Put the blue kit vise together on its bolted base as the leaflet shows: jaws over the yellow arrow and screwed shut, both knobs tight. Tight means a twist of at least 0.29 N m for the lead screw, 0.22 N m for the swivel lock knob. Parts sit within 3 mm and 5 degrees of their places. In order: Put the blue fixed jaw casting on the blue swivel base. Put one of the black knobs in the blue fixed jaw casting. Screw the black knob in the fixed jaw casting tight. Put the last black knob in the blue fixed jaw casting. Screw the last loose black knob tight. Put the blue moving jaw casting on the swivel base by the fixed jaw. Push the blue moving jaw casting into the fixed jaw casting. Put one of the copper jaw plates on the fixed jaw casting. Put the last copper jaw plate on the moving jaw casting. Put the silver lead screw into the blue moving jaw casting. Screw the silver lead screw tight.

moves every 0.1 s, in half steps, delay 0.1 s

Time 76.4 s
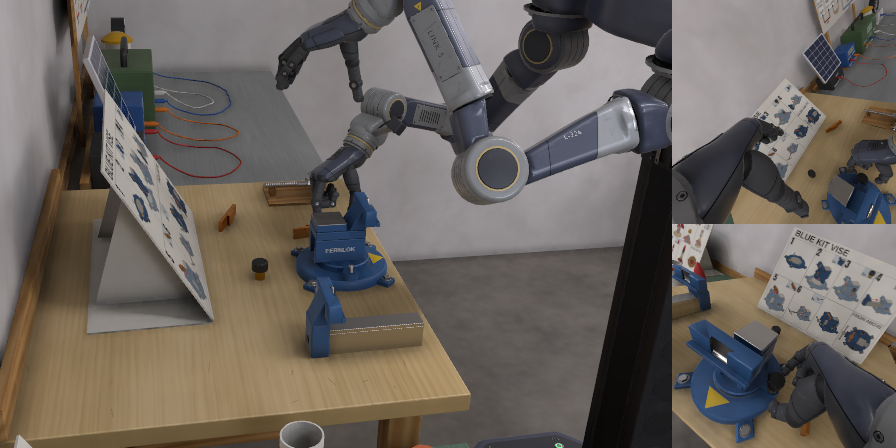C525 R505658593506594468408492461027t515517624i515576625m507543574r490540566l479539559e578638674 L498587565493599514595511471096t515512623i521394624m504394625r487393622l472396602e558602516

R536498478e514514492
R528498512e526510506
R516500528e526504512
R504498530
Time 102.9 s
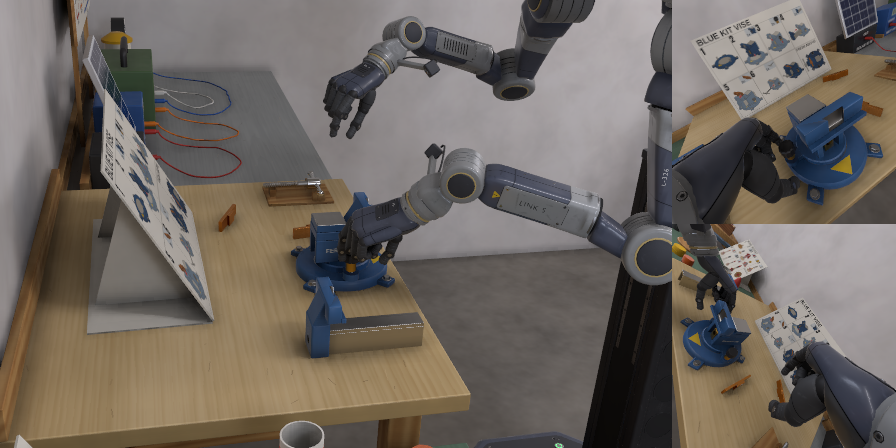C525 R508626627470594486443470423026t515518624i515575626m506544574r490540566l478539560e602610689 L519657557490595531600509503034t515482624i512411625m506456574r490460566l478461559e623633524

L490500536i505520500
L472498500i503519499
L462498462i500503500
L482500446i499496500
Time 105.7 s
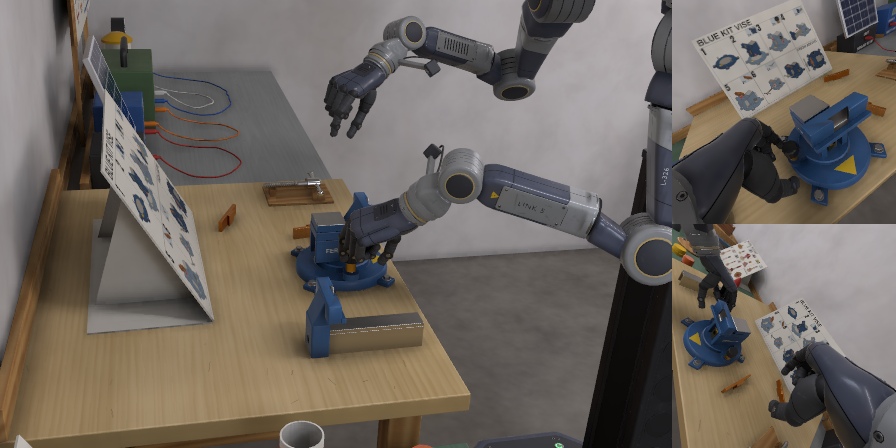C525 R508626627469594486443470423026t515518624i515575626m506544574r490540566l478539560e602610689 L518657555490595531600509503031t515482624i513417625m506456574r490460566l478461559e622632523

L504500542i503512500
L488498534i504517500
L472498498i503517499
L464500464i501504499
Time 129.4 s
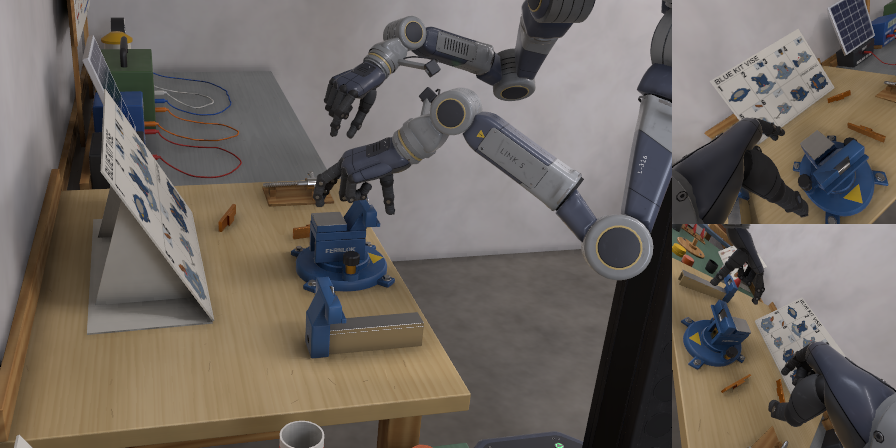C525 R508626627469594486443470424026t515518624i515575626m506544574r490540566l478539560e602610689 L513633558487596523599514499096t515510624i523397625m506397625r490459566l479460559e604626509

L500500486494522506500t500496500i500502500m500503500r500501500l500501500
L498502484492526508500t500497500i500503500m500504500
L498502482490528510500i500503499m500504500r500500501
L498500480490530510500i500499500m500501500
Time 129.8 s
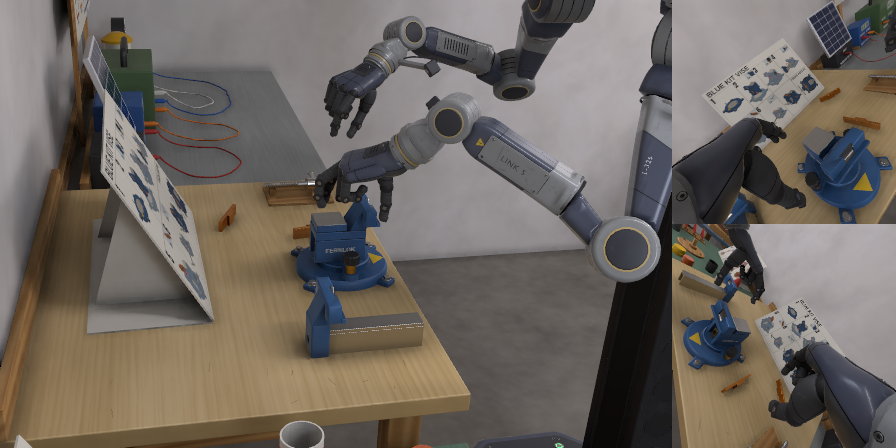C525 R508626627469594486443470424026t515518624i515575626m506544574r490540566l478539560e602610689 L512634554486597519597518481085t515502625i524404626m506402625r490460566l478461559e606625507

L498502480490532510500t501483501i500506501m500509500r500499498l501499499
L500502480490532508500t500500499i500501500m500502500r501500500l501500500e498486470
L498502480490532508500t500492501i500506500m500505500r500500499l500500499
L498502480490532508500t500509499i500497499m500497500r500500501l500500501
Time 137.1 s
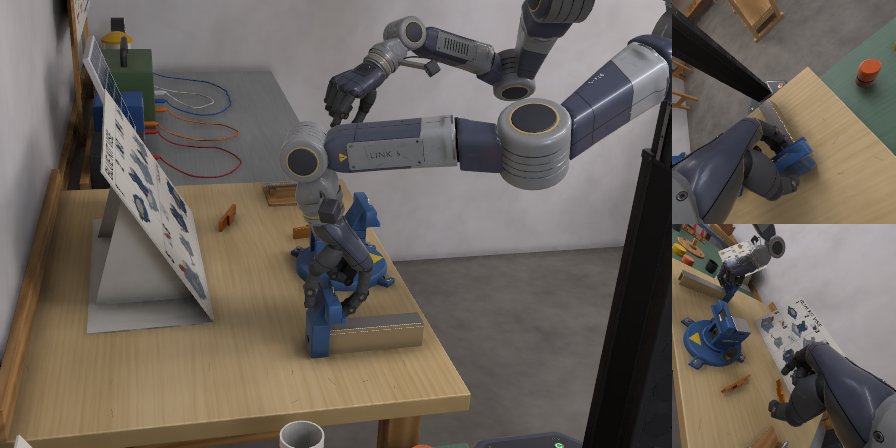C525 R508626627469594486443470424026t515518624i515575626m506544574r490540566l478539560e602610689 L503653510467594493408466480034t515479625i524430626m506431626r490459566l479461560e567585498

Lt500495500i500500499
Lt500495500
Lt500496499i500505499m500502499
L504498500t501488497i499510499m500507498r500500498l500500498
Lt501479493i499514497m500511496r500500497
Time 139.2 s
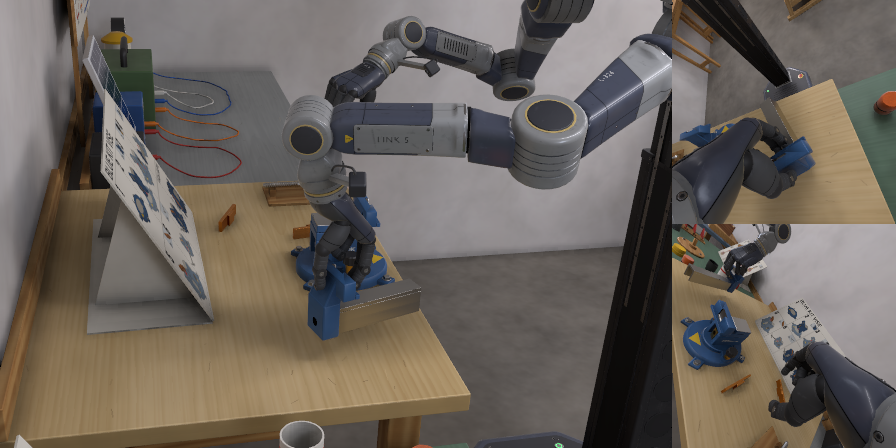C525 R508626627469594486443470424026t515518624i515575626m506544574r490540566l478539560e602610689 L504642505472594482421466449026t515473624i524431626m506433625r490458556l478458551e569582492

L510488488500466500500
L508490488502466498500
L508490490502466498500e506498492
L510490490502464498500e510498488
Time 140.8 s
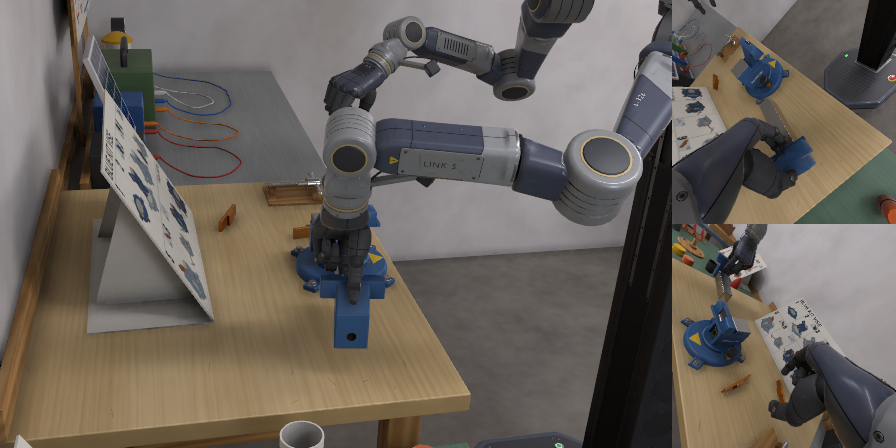C525 R508626627469594486443470424026t515518624i515575626m506544574r490540566l478539560e602610689 L511641498504594467509467406026t516473624i524431626m507433625r490457556l478458551e582589481

L512490502502466502500
L512492502502466502500
L512492502502468500500
L510492502502470500500
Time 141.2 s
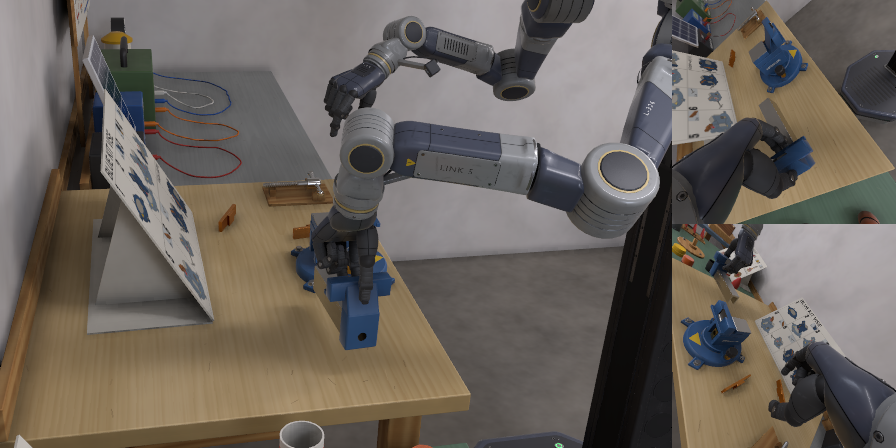C525 R508626627469594486443470423026t515518624i515575626m506544574r490540566l478539560e602610689 L513641498512594469534467412026t516473624i524431626m507433625r490457556l478458551e587592479

L508490502500474502500
L508490502500478502500e510502494
L508492502502482500500e508500494
L506492500502488500500e504500498
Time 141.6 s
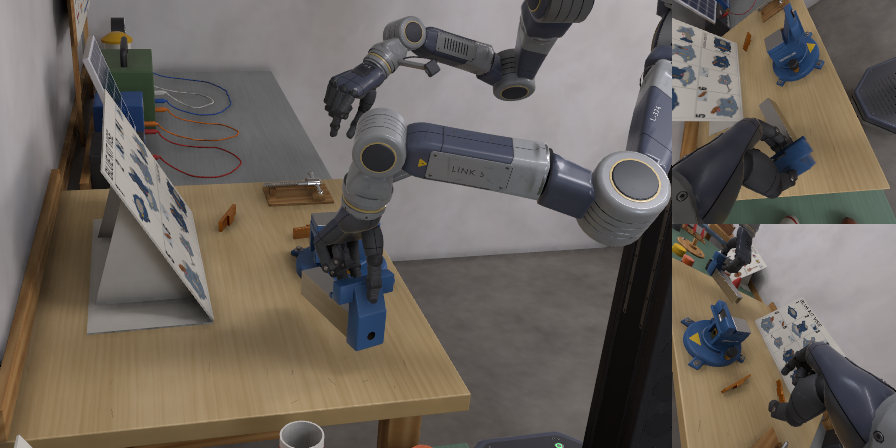C525 R508626627469594486443470423026t515518624i515575626m506544574r490540566l478539560e602610689 L515641498518594472550467420026t516473624i524431626m507433625r490457556l478458551e591594478

L504492502e500498500
Le498498500
hold
hold
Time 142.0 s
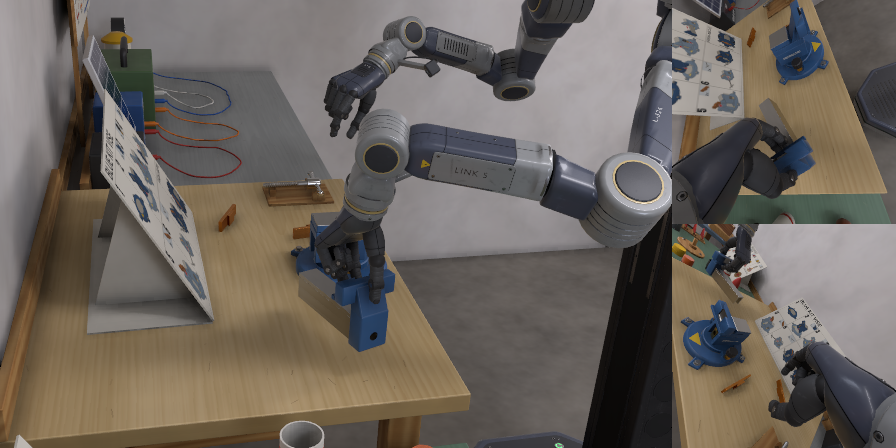C525 R508626627469594486443470424026t515518624i515575626m506544574r490540566l478539560e602611689 L515641498519594473553466422026t516473624i524431626m507433625r490457556l478458551e591595478

hold
hold
L502490504
hold
hold
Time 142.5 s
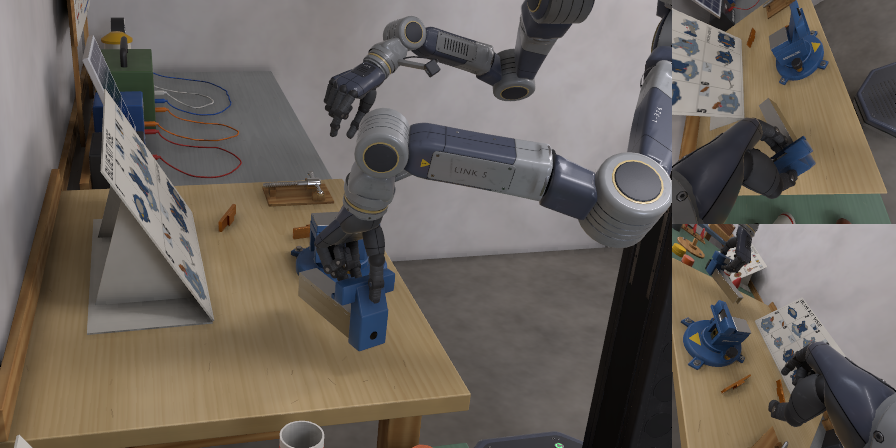C525 R508626627469594486443470423026t515518624i515575626m506544574r490540566l478539560e602611689 L515641498519594472552466422026t516473624i524431626m507433625r490457556l478458551e591595478

hold
B499497502
B495489509
B490478519
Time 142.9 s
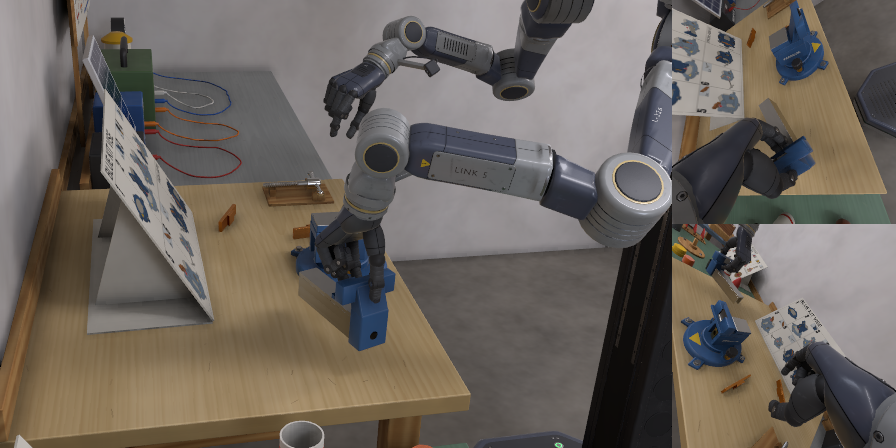C525 R508626627470594486443470423026t515518624i515575626m506544574r490540566l478539560e602611689 L515641498519594473553467422026t516473624i524431626m507433625r490457556l478458551e591594478

L506488508500500502500 B485466528
B481457535
B478450541
B476445545
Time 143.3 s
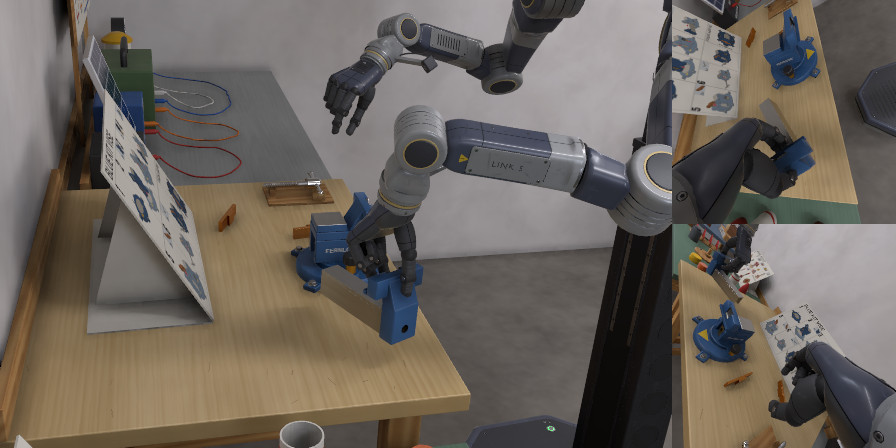C525 R509625632471594483451470418026t515518624i515575626m506544574r490540566l478539560e597611701 L528641504521594474560467427026t516473624i524431626m507433625r490457556l478458551e604595489

B476443546
B477445546
L498492502 B478448543
B480454538
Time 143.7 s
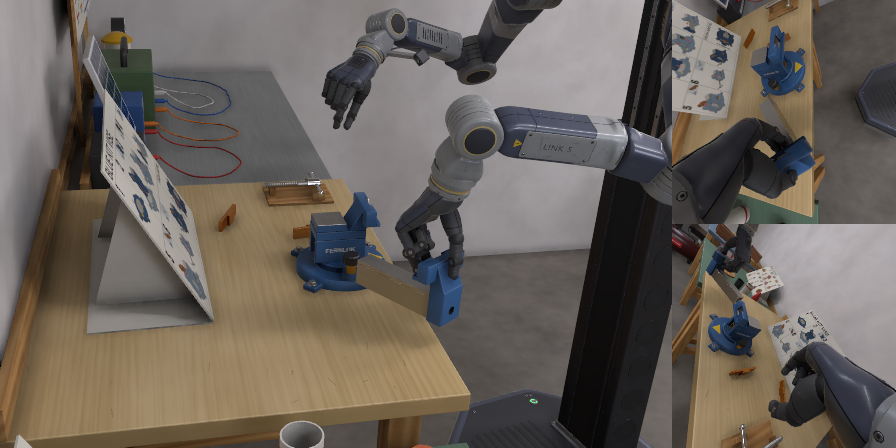C525 R508626641474594479463470412026t515518624i515575626m506544574r490540566l478539560e586611721 L545641517525594478570466437026t516473624i524431626m507433625r490457556l478458551e622595512

B483462531
B487472523
B493484514
B498495505
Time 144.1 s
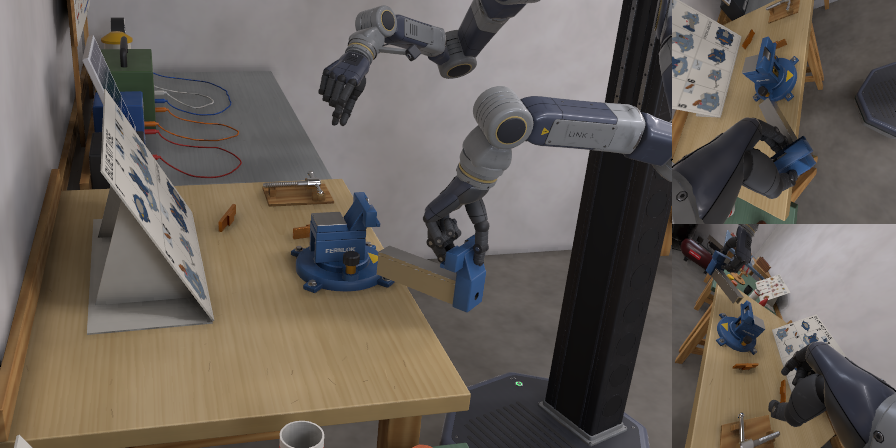C525 R507626646476594476471470409026t515518624i515575626m506544574r490540566l478539560e576611734 L555640526527594479575466443026t516473624i524431626m507433625r490457556l478458551e633595530

hold
hold
hold
hold
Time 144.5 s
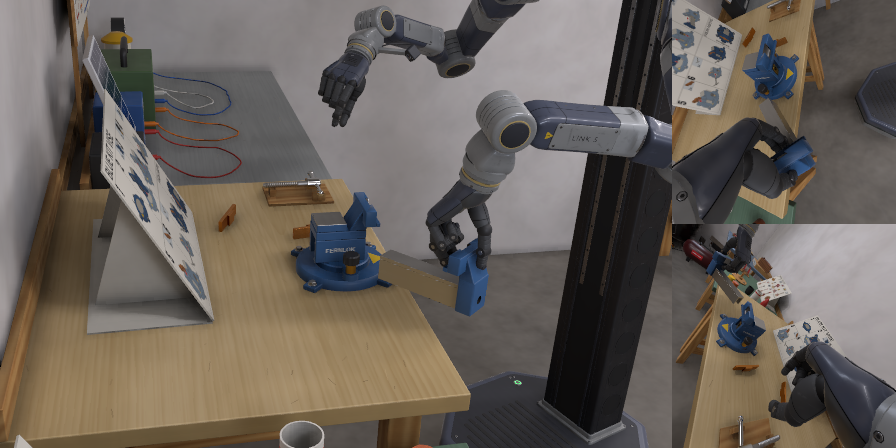C525 R507626644476594477471470409026t515518624i515575626m506544574r490540566l478539560e575611734 L555641524527594480575467443026t516473624i524431626m507433625r490457556l478458551e634595531

hold
hold
hold
hold
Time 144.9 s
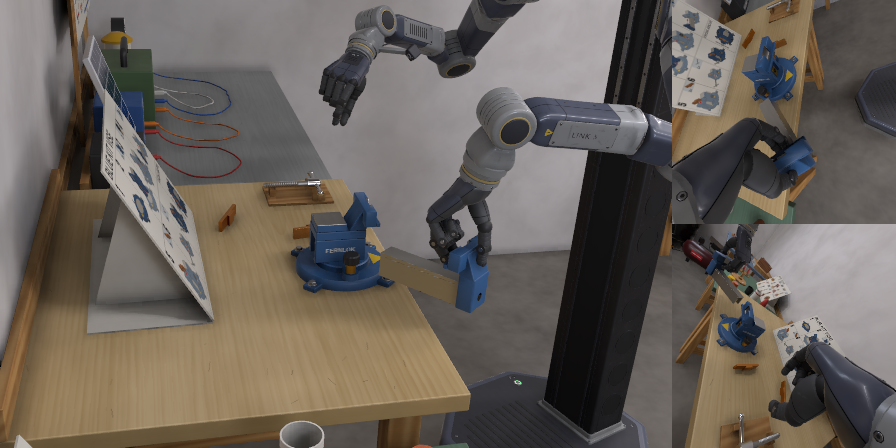C525 R507626646476594477471470409026t515518624i515575626m506544574r490540566l478539560e576611734 L555641526527594480575466443026t516473624i524431626m507433625r490457556l478458551e634595531

hold
L506488512502496502500
L508486522502490502500
L510484528500486502500
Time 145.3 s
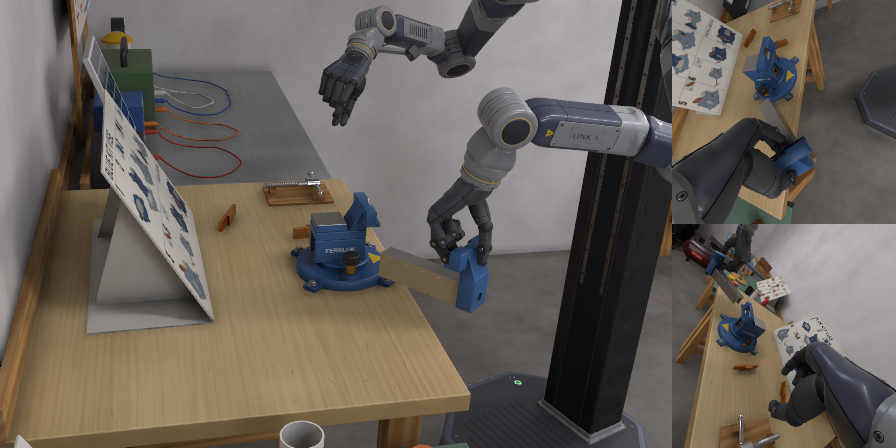C525 R507626645476594477471470409026t515518624i515575626m506544574r490540566l478539560e576611734 L556641527527594481577467445026t516473624i524431626m507433625r490457556l478458551e635595531

L512484530500484504500
L514484536502482504500
L514484542502480502500
L516482548502476502500t503479494m498512495
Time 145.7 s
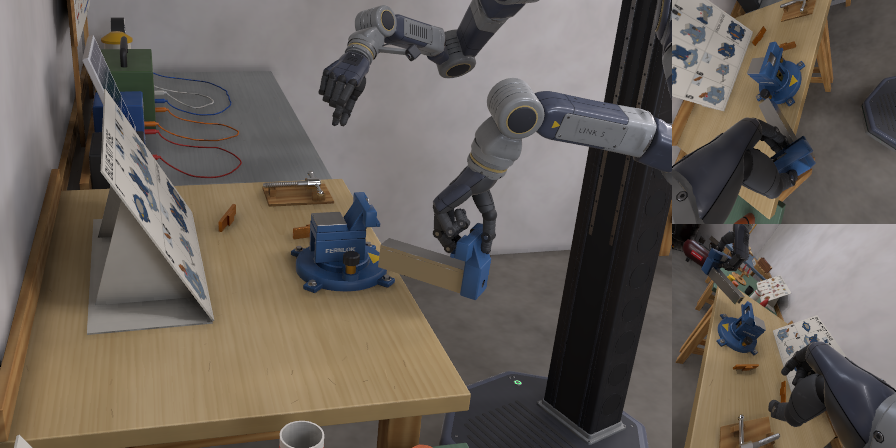C525 R507626645476594477471470409026t515518624i515575626m506544574r490540566l478539560e576611734 L558639534528595485584468455026t516473624i524431626m507433625r490457556l478458551e639598532

L518482552502472502500
L520484556502470502500
L520486562502468502500
L521488564502466502500e512520514
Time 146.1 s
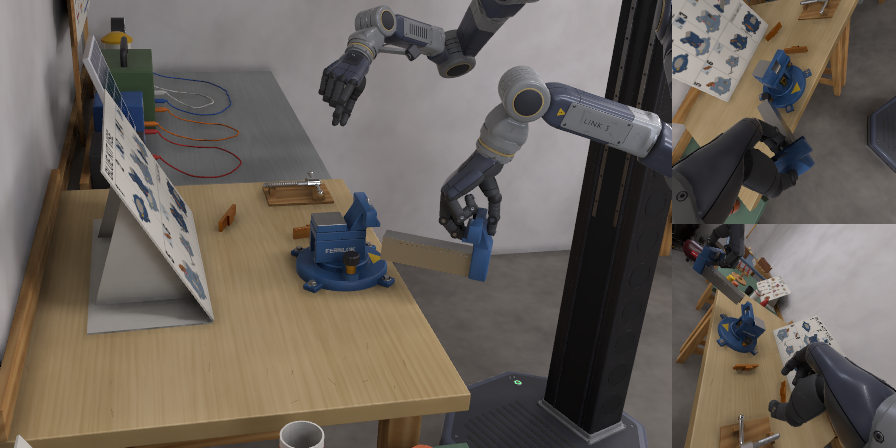C525 R507626645476594477471470409026t515518624i515575626m506544574r490540566l478539560e575611734 L562637546530595492591469474026t516473624i524431626m505434625r490457556l478458551e642603535

L521488564502466500500e508518514
L522488562502468500500e500518516
L520488560502468500500i499516495m500510495e496518516
L518488558502470500500e490516516
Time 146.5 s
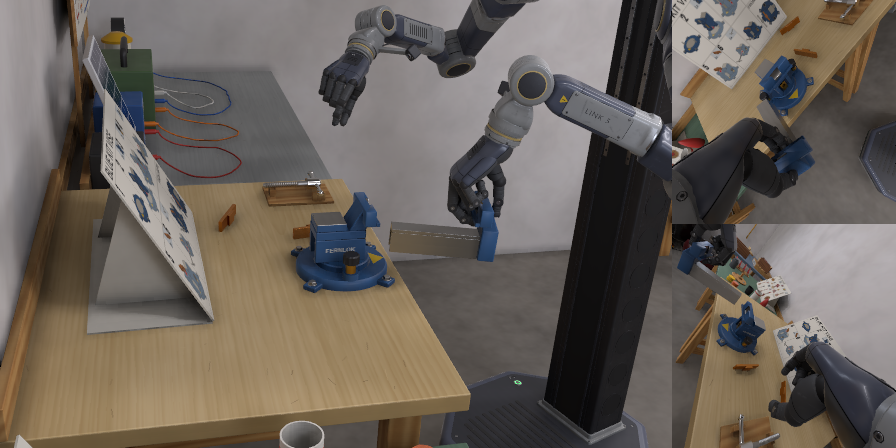C525 R507626645476594477471470409026t515518624i515575626m506544574r490540566l478539560e575610734 L566636560531595501595469498026t517473624i524431626m505434625r490457556l478458551e644608539

L514492558500474500500e486514516
L502506554500484502500e484516518
L490520550500496506500e488516520
L484526542500504508500e492514518
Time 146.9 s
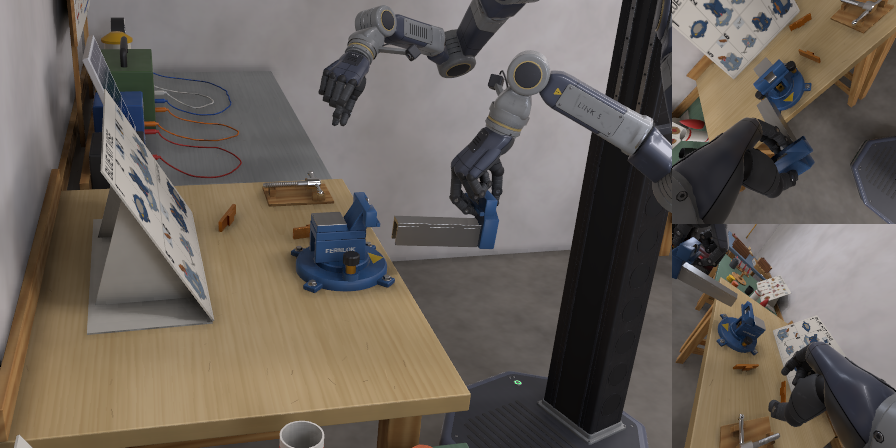C525 R507626646476594477471470409026t515518624i515575626m506544574r490540566l478539560e575610734 L567638572531595507594469513025t516473624i525432625m505435624r490457556l478458551e642612543

L482526532498508508500t502478493m500509496e496512514
L482524524498508508500e496510510
L484520520500510510500e498506508
L486514516500508508500
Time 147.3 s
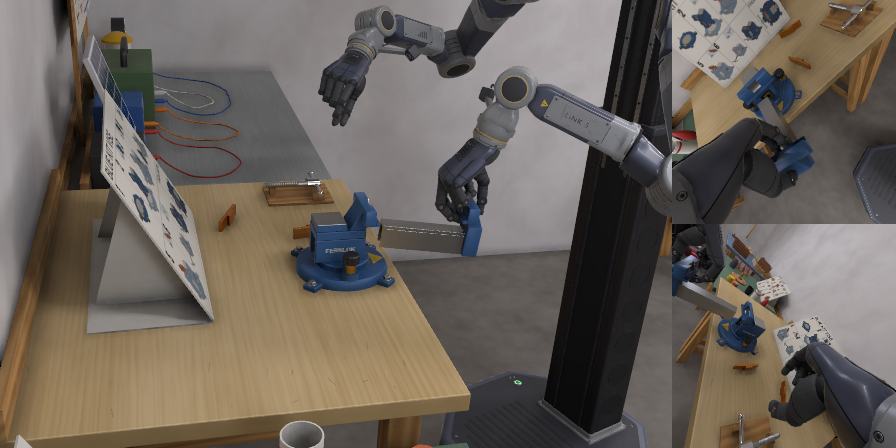C525 R507626646476594477471470409026t515518624i515575626m506544574r490540566l478539560e575611734 L563645579527596504596473508025t516473624i525432625m505434625r490457556l478458551e641615547

L490508512500506506500
L496502506
L500494502500502504500
hold
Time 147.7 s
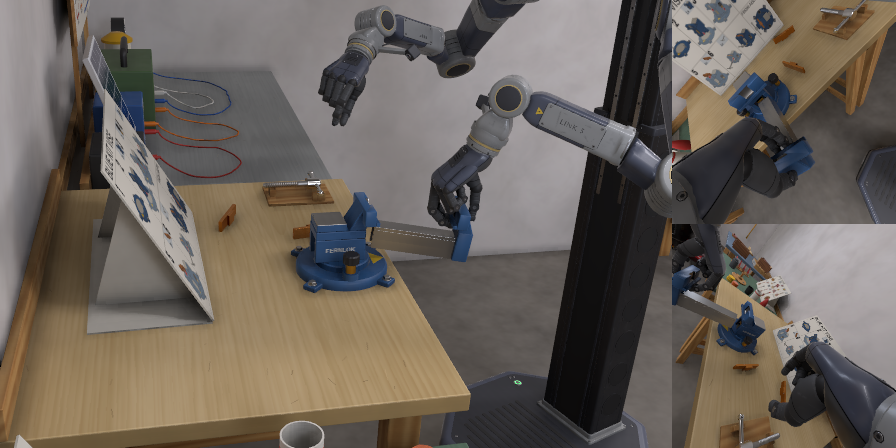C525 R507626646476594477471470409026t515518624i515575626m506544574r490540566l478539560e575611734 L560648581525597503597475504025t516473624i525432625m506434625r490457556l478458551e641616548

hold
hold
hold
L502492500
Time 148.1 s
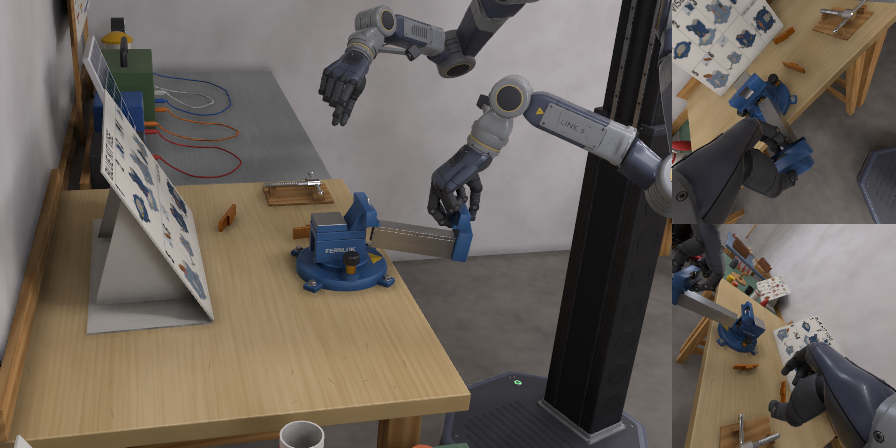C525 R507626646476594477471470409026t515518624i515575626m506544574r490540566l478539560e575611734 L560648581524597503597476504025t516473624i525432625m506434625r490457556l478458551e641616548

L502492498
hold
hold
hold
L490500496500498504500
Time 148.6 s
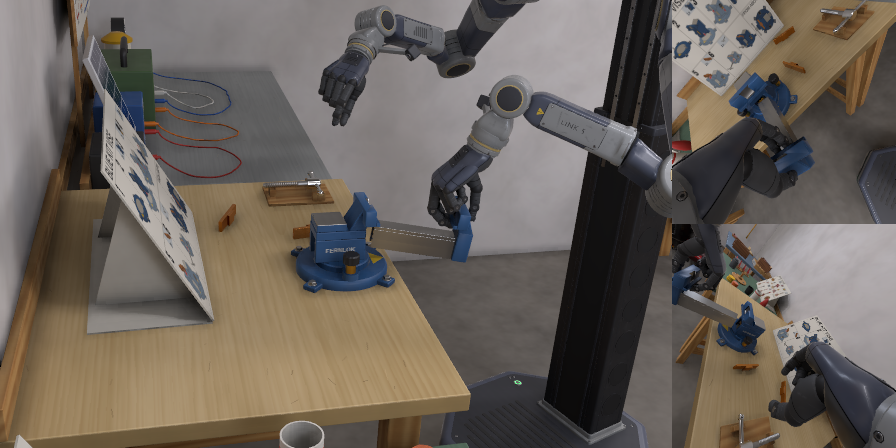C525 R507626645476594477471470409026t515518624i515575626m506544574r490540566l478539560e575611734 L560648581524597503597476504025t516473624i525432625m506434625r490457556l478458551e641616548

L478504494500496504500
L480500494
L490494496500498504500
L498492492500496504500
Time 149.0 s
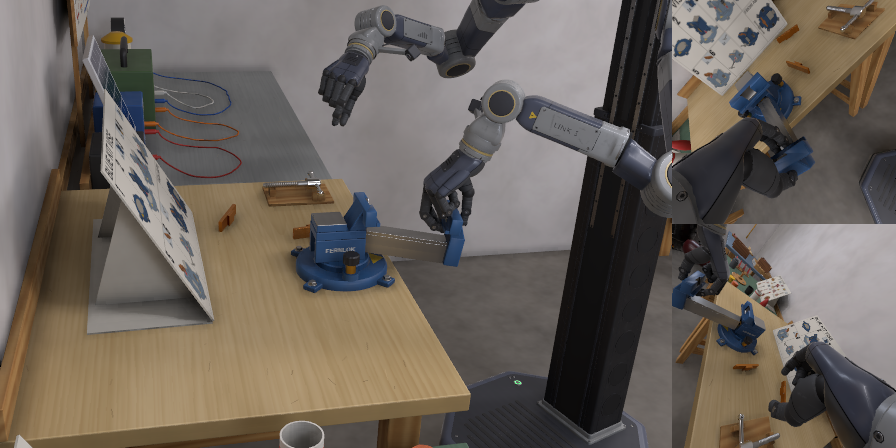C525 R507626645476594477471470409026t515518624i515575626m506544574r490540566l478539560e575611734 L557650579524597503597476506025t516473624i525432625m506434625r490457556l478458551e639616548

L504492492500490502500
L498492508500480498500
L490490526500474494500
L482484524502482486500
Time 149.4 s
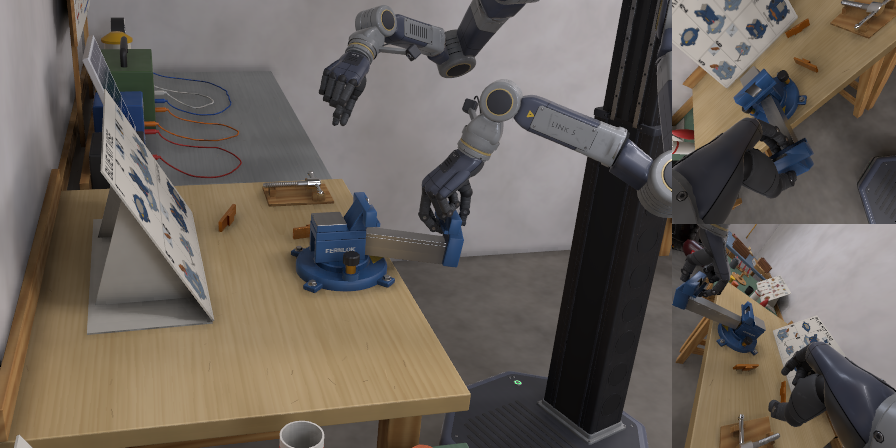C525 R507625645476594477471470409026t515518624i515575626m506544574r490540566l478539560e575611734 L556650580525597506595475516025t514473624i525433625m506434625r490457556l478458551e638616549

L478476514504492480500
L482476506504496484500
L488482502502498492500
L492486500
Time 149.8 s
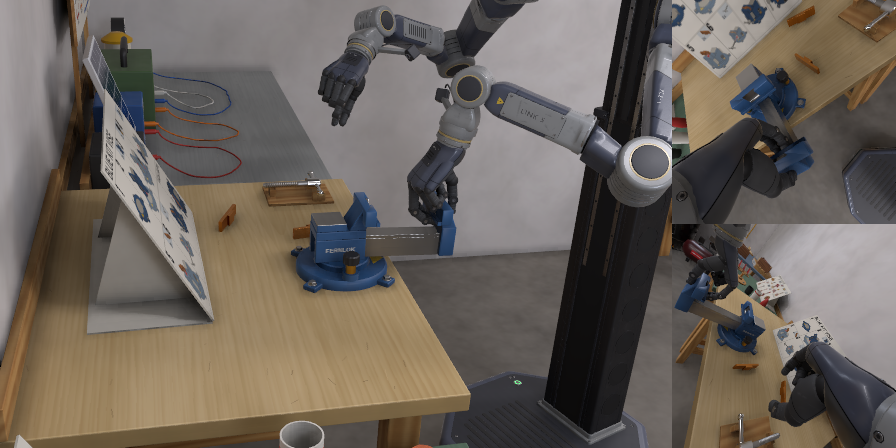C525 R507626646476594477471470409026t515518624i515575626m506544574r490540566l478539560e575611734 L552647583537592511590462522024t515473624i525433625m505435624r490457556l478458551e625612549

L494488502
L498492502498500504500
hold
L502492500
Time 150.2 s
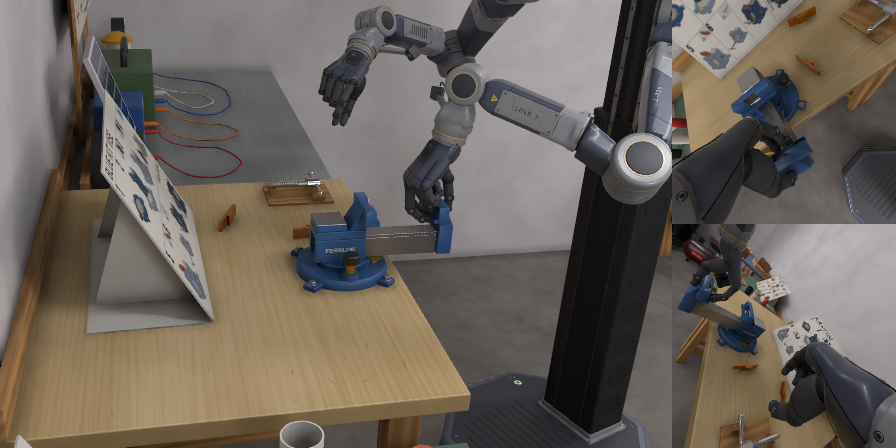C525 R507626646476594477471470409026t515518624i515575626m506544574r490540566l478539560e575611734 L550646583537592511590462522025t515473624i525432625m505434624r490457556l478458551e623611549

hold
L500492500
L490492498t504478493i497516496m500509497
L478492494
L468492492500500504500e476482496
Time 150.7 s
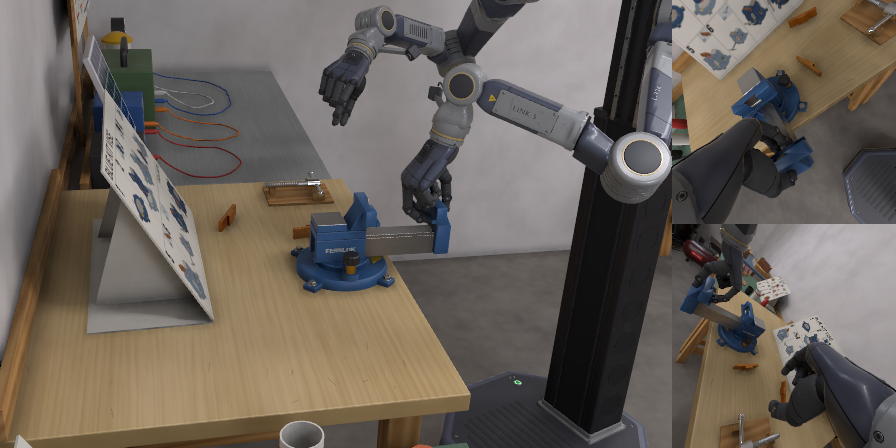C525 R507626646476594477471470409026t515518624i515575626m506544574r490540566l478539560e575611734 L549646583537592510590462522025t516473624i525432626m506434625r490457556l478458551e622610549

L464492492e476480496
L468492492e476484500
L474492494500500504500e480486502
L480492496
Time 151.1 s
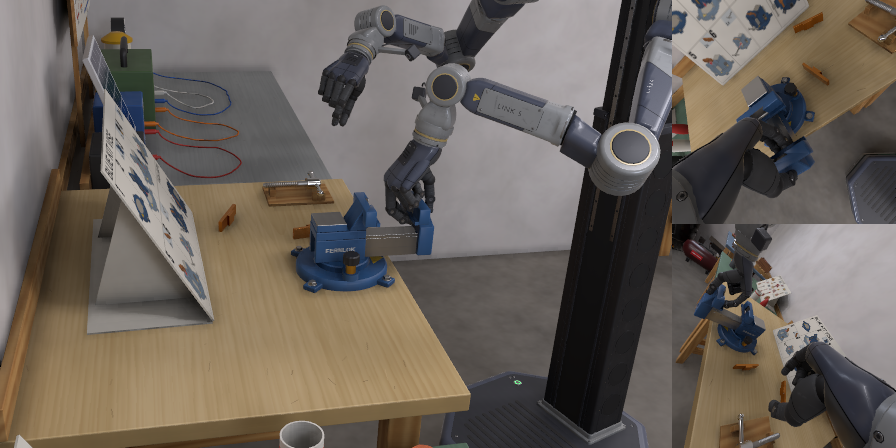C525 R507626646476594477471470409026t515518624i515575626m506544574r490540566l478539560e575611734 L541646581536593511590463522025t516473624i524432626m506434625r490457556l478458551e617607549

L482492496498500504500
L490492496
L498492498
hold
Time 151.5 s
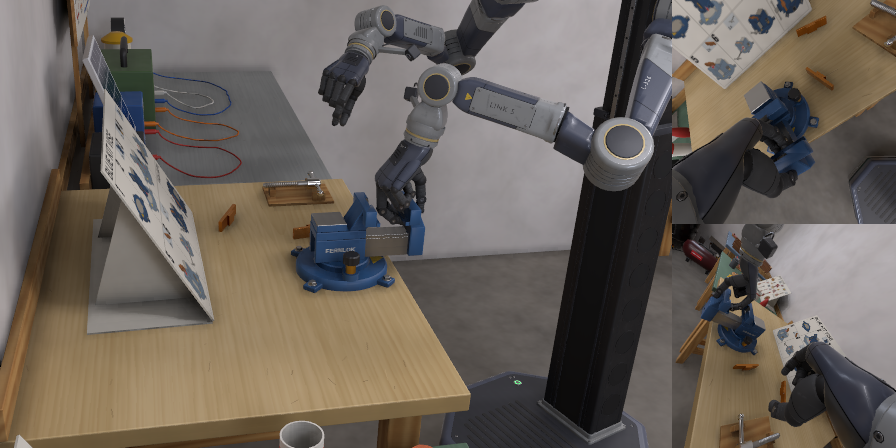C525 R507626646476594477471470409026t515518624i515575626m506544574r490540566l478539560e576610734 L538646580535593510590463522025t516473624i524432626m506434625r490457556l478458551e614605549

hold
L504496500500500500500t502489497i498508498m500505498
Lt500501500i500501500m500501500
L504494500t500502500i500499500m500498500
L504494500t500503500i500498500m500497500
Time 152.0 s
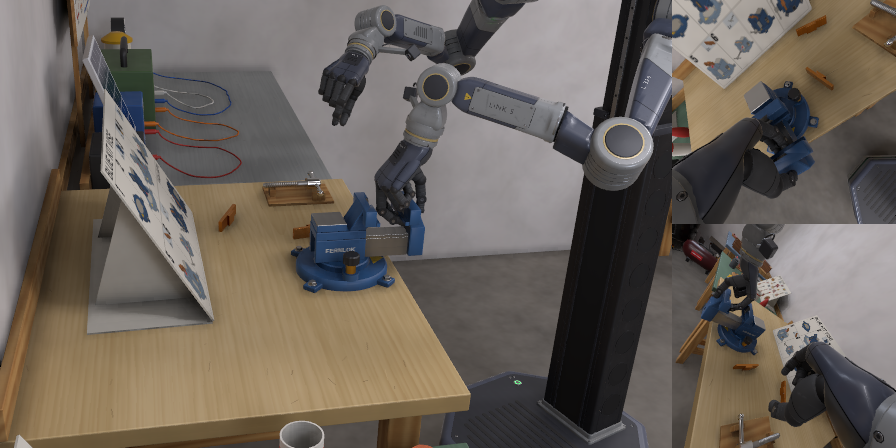C525 R507626646476594477471470409026t515518624i515575626m506544574r490540566l478539560e576610734 L538646580536593510590463522028t516474624i524431626m506433626r490457556l478458551e614605550

L504494500t500503500i500497500m500497500
L504492500500500504500t500507500i500494499m500494499r500501502l500501501
L502484500496502512500t500509500i499491499m500490499r500501504l501503503
L502476500494502522500m500491498l501502505
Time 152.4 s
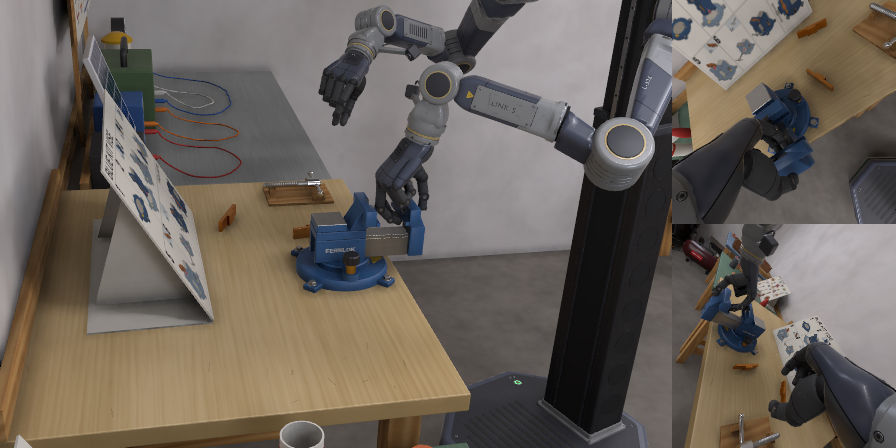C525 R507626646476594477471470409026t515518624i515575626m506544574r490540566l478539560e576610734 L538645580533594510591465522039t516479624i524425626m506425626r490458557l478459551e614605549

L504474502492502530500i499497499m500495499r500501506
L506474502490502532500i500501500m501500500l500500502
L508482502492500532500m500502501r500501505l500500502
L508490500492500534500r500500502e550528500
